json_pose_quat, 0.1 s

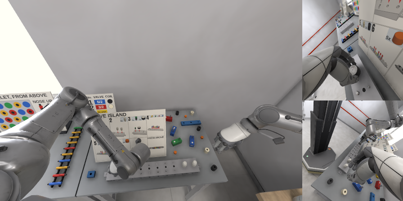R 459 -265 204, 0 -1 -100, -37 93 -1, 19, tips 16 33 134, 26 68 136, 7 67 135, -11 43 71. L 327 212 54, 0 0 -100, 27 -96 0, 33, tips 14 -25 134, 26 -74 136, 6 -74 136, -11 -46 60. Base. Head 11 43. Camera 137 14 767, 72 13 -69, 18 -98 0
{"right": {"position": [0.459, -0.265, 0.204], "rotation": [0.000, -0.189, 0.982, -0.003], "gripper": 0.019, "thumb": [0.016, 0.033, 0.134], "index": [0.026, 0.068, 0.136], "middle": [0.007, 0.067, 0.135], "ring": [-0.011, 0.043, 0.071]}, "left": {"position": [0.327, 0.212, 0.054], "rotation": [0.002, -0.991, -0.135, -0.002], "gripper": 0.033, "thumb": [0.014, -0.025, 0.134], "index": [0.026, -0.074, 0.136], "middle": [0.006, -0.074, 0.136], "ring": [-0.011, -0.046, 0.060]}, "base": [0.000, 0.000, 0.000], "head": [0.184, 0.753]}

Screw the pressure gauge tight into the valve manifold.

{"right": {"thumb": [0.015, 0.033, 0.134], "index": [0.026, 0.068, 0.135], "middle": [0.007, 0.068, 0.135]}, "left": {"rotation": [0.002, -0.989, -0.148, -0.001], "gripper": 0.034, "index": [0.026, -0.075, 0.135], "middle": [0.006, -0.075, 0.136], "ring": [-0.011, -0.046, 0.061]}}
